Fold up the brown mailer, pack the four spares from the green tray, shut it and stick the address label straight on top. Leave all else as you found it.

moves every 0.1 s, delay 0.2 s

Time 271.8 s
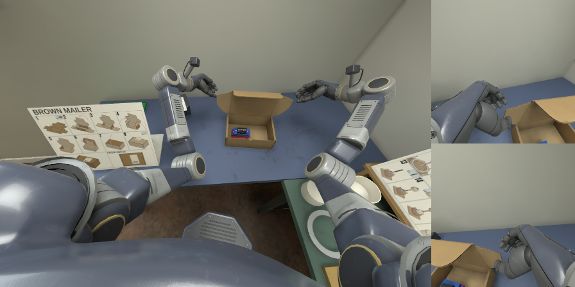C557 R594606378431571513518500598025t515527624i521567625m504567626r488568621l473570609e583601288 L500606387570571500500500400025t515473624i521433626m504433625r488432621l472430609e479613298 E512557

R490508505i500499500m500498500 L509509504t501496499i500503499m500502499
R485514504t500503500i500497500m500497500r500498500l500497500 L514514501t500498500i500503500m500503500r500503500l500503500
R482516503t500505499i500499500m500499499 L517517499t500498500i500502500m500501500
R483516502t500503500i500498500m500496500r500498500l500497500 L516516499t500494499i500504499m500501500r500506500l500506500
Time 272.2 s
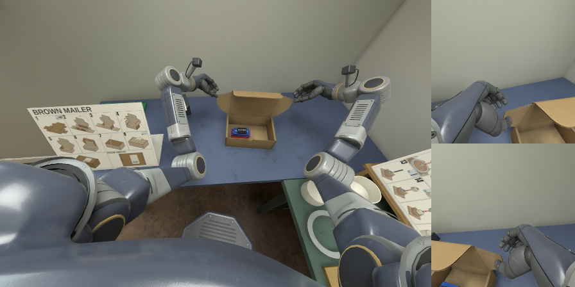C557 R591608380431571512518500598024t515527624i521567625m504566626r488566621l473569609e582601289 L502608389570571500500500400024t515473624i521434625m504433625r488433621l472431609e479613297 E512557

R488510500500501500500t500504500i500496500m500495500r500496500l500495500 L511510499500499499500t500497501i500505500m500505500r500505500
R493505499500502500500t500503500r500496500l500495500 L505505499500498499500r500505500
R497501499500502500500t500504500i500496500m500494500r500496500l500495500 L501501499500498500500t500499501i500503501m500505500r500505500l501504500
R499500499500502500500t500504500i500496500m500495500r500496500l500494500 L500500498500498500500t500495500i500505500m500505500r500505500l500504500
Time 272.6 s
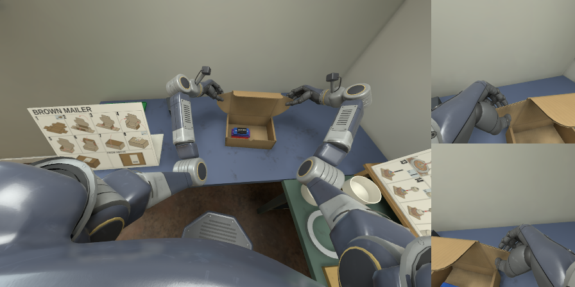C557 R585615382431571513518500598017t515531624i521564625m504562626r488564621l473565609e578605287 L509615389571571500500500400015t515468624i521439625m504436625r488438622l472436609e480615294 E512557

R499499498500503500500t500504500i500496500m500495500r500496500l500495500 L500499499500498500500t500494500i500506500m500505500r500505500l500504500
R499499496500504500500t500504500i500495500m500494500r500496500l500494500 L500499501t500494500i500506500m500505500r500505500l500504500
R500499492500506500500t500504500i500495500m500494500r500496500l500495500 L501499505500503500500t500495500i500506500m500505500r500505500l500504500
R500500488500508500500t500504500i500495500m500500499r500496500 L502500509500506500500t500499500m500505500r499500500l500504500
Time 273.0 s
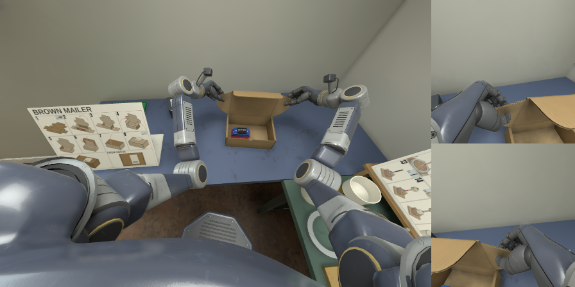C557 R585616382431571515522500598006t515536624i521559625m504556626r488559621l472558609e577607286 L510615389571571502503500400006t515465625i521444626m504443625r488444622l472441609e481616292 E512557

R498500487500511500500t500505500i500495500r500495500 L503499507500503500500t501493498i500503499m500500499r500501499l500506500
R497500487500513500500t500503499i500498499m500495498r500492500l500496500 L502500501500497500500t501486495i499505497m500501498r500503499e505498499
R496500487500515500500t500508497i500495498m500492498r500498499 L502500495500490500500t502480492i499507496m501502498r501503499
R495500488500517500500t501515494i499491496m500491498r501497499 L501500490501484500500
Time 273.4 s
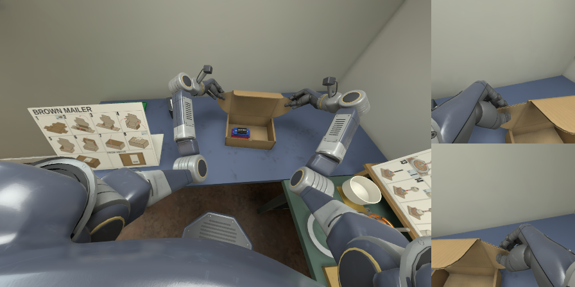C557 R585615378434571524534500594001t516540625i521555626m504556626r487555622l472553609e573613281 L511615392571571498498500400001t515465625i521450626m504447625r487445622l472446609e481613296 E512557

R494500489500518500500t501517493i499491496m500494497r501498499 L501500488500482500500t503483494r501505498
R493500490500518501500t501517493i499491496m501493497r500498499l500499500 L501500488500481500500m500504498
R492500490500518501500 L503500488500481500500
R491500490500518500500r500497499 L505500487500481499500
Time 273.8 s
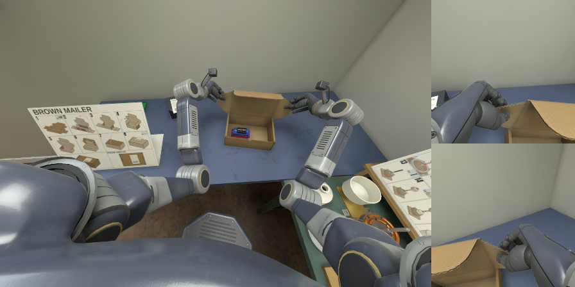C557 R583615374442571540556500583000t516540624i521553625m503553626r488552622l472550610e566620273 L511615389569571513518500402000t514462624i521450625m505446625r488444622l472449609e483617288 E512557

R490499491500518500500r501498499 L507500486500482499500
R488499491500518500500 L509500486500482499500
R484500492500517500500 L513500486500482499500
R480500493500516501500t501512496i500492498m500495498 L515500485500483500500t502489496i500507497m500503499r500503499
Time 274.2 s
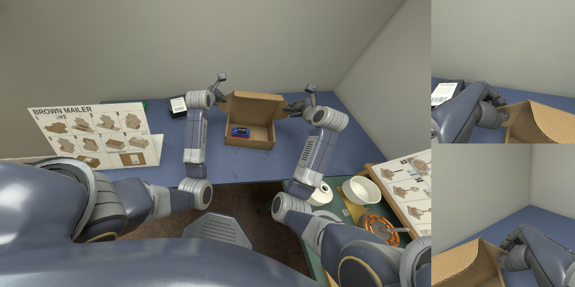C557 R581616371455571554577500564000t516540624i520554625m504553626r487552622l472549610e560625266 L512616385563571531544500410000t514461624i521449625m504447624r488445622l472449609e485621278 E512557

R480500493500512501500t500504499i500497499m500498500r499500500 L516500485499487500500t500497499i500503499m500501500r500499500
R482499494500508500500t499499500i500499499m500501500r500502501l500501500 L515499486500491499500t499501500i500501499m500499500r500497501l500499500
R484499494499505500500t499498500i500500499m500503500r500504501l500503500 L512498488500494499500t499503500i499500499m500497500r500495501l500497500
R485498495499503500500t498497500i500500499m500504500r500505500l500504500 L510498489500496500500t499503500i500499499m500495500r500495500l500496500
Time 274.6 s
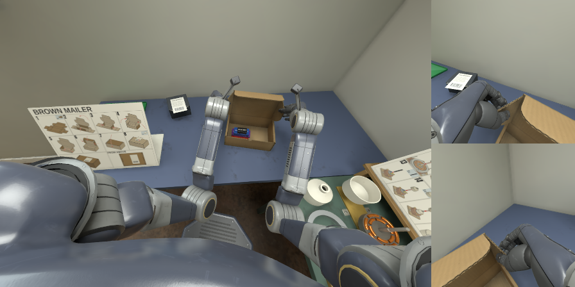C557 R576616368468570563589500546000t517540624i521556626m504552626r488551621l472549610e554628261 L515616381554571545563500422000t515461624i521447625m504447624r488448621l472449609e488621271 E512557

R487498497500502500500t499496500i500500499m500504500r500505500l500505500 L508498492500498500500t499504499i500499499m500495500r500495500l500495500
R490499499t498487499i500507498m500512499r500511500l499517500 L507499494500499500500t500512500i500488499m500488501r500488500l500485500
R491500500500500500500t498485499i500507498m500512499 L506499496500499500500t500510500i500488499m500489501r500491500l500486500
Rt499490500i500506498m500509499r500510500l500510500 L504499497i500489499r500492500
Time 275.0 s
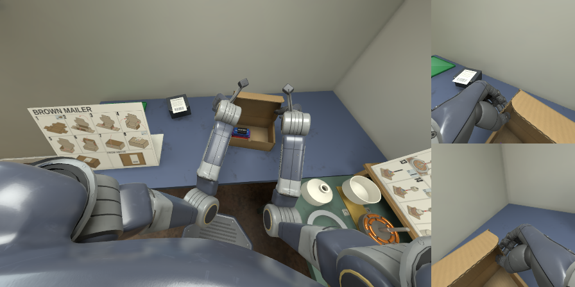C557 R571615366474571566593500537007t517537625i521563627m504556627r488555621l472552609e552628259 L519615377550571549570500428006t515464624i521442626m504444624r488443622l472446609e489621269 E512557

R499499501500498500500t500497500i501502498l501506500 L500499500500501499500i500496499l501494500
R505499503500497500500i501500499m500502500r500505500l501505500 L495499504500503499500t500502500i500498499m500498500r500497500l501496500
R515499505500494500500m500501500 L487500511500506500500i500500499
R522498506500492500500i501498500 L480499514500508500500i500503500m500499500l500498500
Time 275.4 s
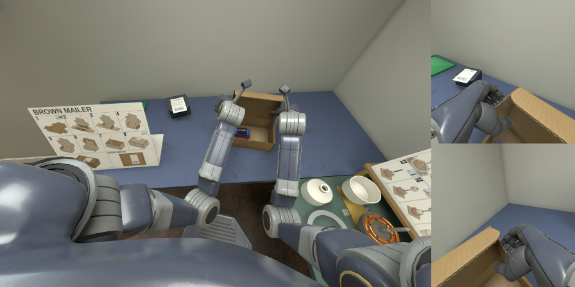C557 R569616366474571566593500537032t515524624i520573625m504568626r488566621l472567610e552628259 L521615376550571550571500429029t515474624i521427625m504432625r488432622l472432609e490621268 E512557

R524493501500491500500i500497501 L476493510500509500500i500504501
R522486493500491500500t500494501i500504501m500506500r500506500l500506500 L475486503501509500500t500506500i500497501m500494500r500494500l500493500
R519480487501490499500t500493501i500504501m500507500r500507500l500507500 L476481496502509500500t500507500i500495501m500493500r500493500l500493500e497499507
R516479484502489498500t500495500i500503500m500505499r500504500l500505500 L479479491502510501500t500505500i500496500m500496500r500496500l500496500
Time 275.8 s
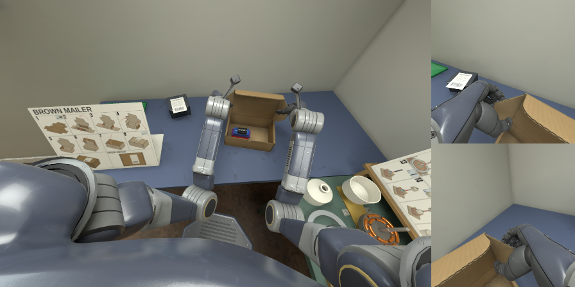C557 R577615368467571562588500547031t515525624i522572624m504569626r488570622l473572610e555627262 L514614381556571543562499422031t515476624i521429625m504430625r488430622l473428609e488621272 E512557

R509485487504488496500t500490500i500508501m500510500r500509500l500510500 L487485492505512502500t500510500i500491500m500491500r500491500l500491500
R503493493506487495500t500483500i500516500m500516500r500516500l500516498 L494493495509514503500t500517500i500484500m500484500r500485500l500484499
R500498497508486493500t500481500i500518500m500518500r500517500l500516497 L498498497510515503500t500518500i500482500m500482500r500483500l500483497
R499499498509485492500r500512500 L499499498511515503500r500488499
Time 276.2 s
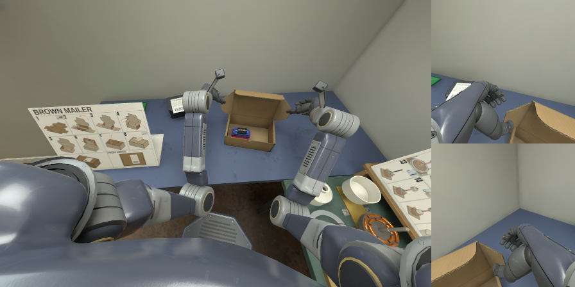C557 R584607363460570559581497558042t515519625i521576625m504576625r488576622l473578610e559626264 L506607379560570538551502414042t515482624i521424625m504424625r488424622l473422609e485622275 E512557

R498499498509485493500 L499499498511515503500
R499499498508485493500 L499499498511515503500l500499500
R500499499509485492500 L500499499511515503500r500499500
R500499500509485492500 L500499500511515503500
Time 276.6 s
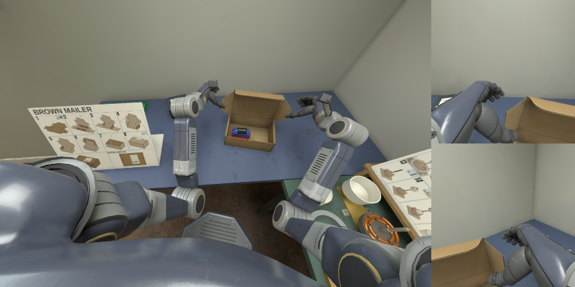C557 R583606362454567557563480575081t515499625i521595625m504595625r488595622l473595607e561628260 L506606378565568534528520406080t514501624i521406625m504406625r488406621l472404606e478626273 E512557

R500499501509485493500 L499499501511515504500
R500498501509485493500 L499499501511515504500
R501498501508485492500 L499498501511515503500
R501498501508485492500 L499498502511515503500
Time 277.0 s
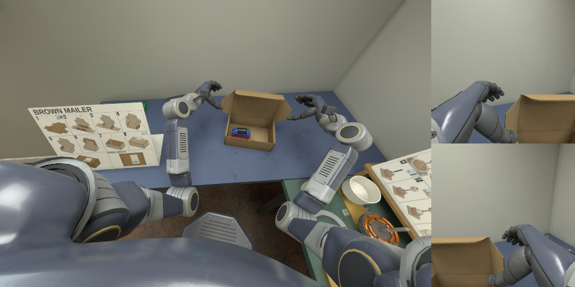C557 R583606362448566555542463583082t515498625i521595625m504595625r488595622l473595607e564628259 L506606378569566529504537407081t514501624i521405625m504405625r488404621l472404606e473627275 E512557

R500498502509485493500 L500498502511515503500
R500498503509485493500 L500497503511515503500
R501497503509485492500 L500497504511515503500
R501497504509485492500 L500497504511515504500
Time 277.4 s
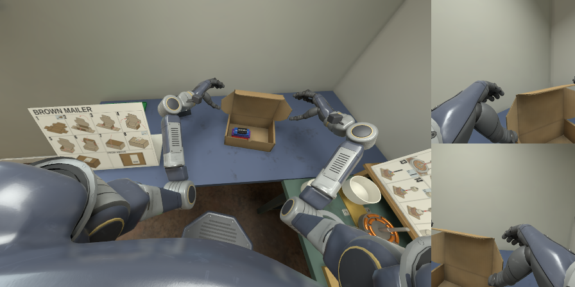C557 R584606363444565551517449584082t515498625i521595625m504595625r488595622l473595607e568626263 L506606379572565524482551416081t514501624i521405625m504405625r488404621l472404606e471626280 E512557

R501497505508485492500 L500497504511515504500
R500496505508485492500 L500497505511515503500
R501496505509485493500 L501496506511515503500
R500496505509485493500 L501496506511515504500
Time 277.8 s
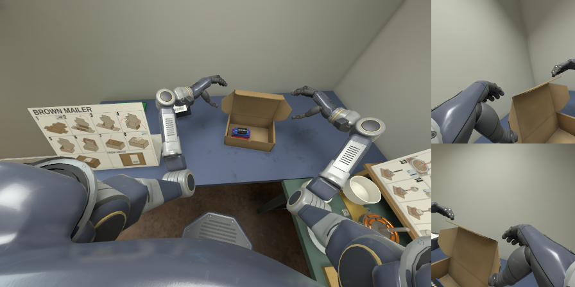C557 R584605365440565546492438578082t515498625i521595625m504595625r488595622l473595607e574621269 L506604381573566518461562432081t514501624i521405625m504405625r488404621l472404606e470623288 E512557

R500495506508485492500 L501496506511515504500
R500495507508485492500 L502495506511515503500
R500495507509485492500 L502494506511514503500
R499495507509485493500 L503494506511514503500
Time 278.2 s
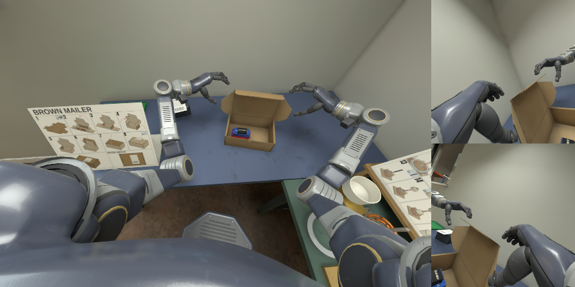C557 R584603367438567541468431565082t515498625i521595625m504595625r488595622l473595607e581614277 L507603383573567512444569454081t514501624i521405625m504405625r488404621l472404606e468616299 E512557

R499494507508485493500 L503495507511515504500
R499493508508486492500 L503494507510515504500
R499494506507488493500 L503494506508512503500
R498496504505491495500 L502495503507508502500
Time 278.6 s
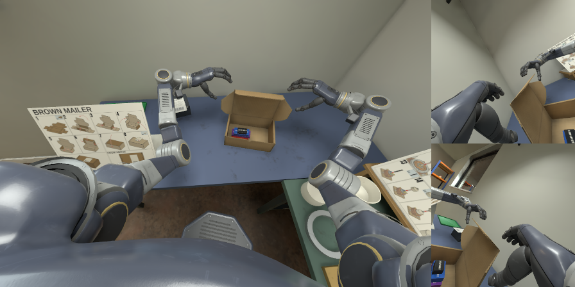C557 R584601371436569535448428546082t515498625i521595625m504595625r488595622l473595607e588602285 L509601386572569507433572480081t514501624i521405625m504405625r488404621l472404606e466608309 E512557

R498497501503495498500 L501497500504504501500
R499498499
L499499499
hold
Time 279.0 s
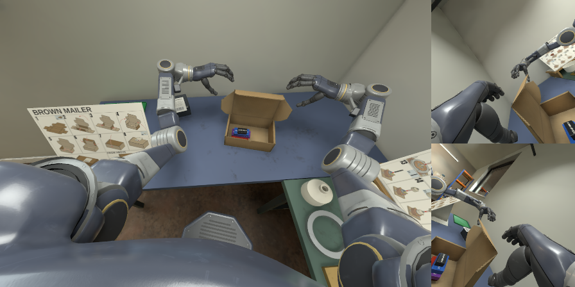C557 R584600373437571532437429532082t515498625i521595625m504595625r488595622l473595607e592591290 L510600388571571504429571496081t514501624i521405625m504405625r488404621l472404606e463600315 E512557

R498500499 L500500499
R495505501 L505505499
R492512503 L511511498
R487519506500499500500 L517518497500499500500
R484523506 L522521496
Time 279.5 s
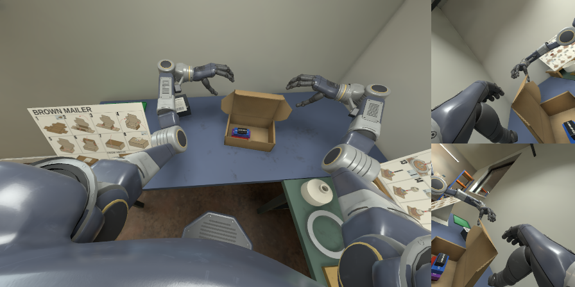C557 R584601373437570532437429532082t515498625i521595625m504595625r488595622l473595607e591591290 L511600388571571504429571496081t514501624i521405625m504405625r488404621l472404606e464600315 E512557

R480518503500499499500 L524519494500499500500
R477511499 L524513490
R476505493 L520507485
R477504487i500499500 L516503480t501500500
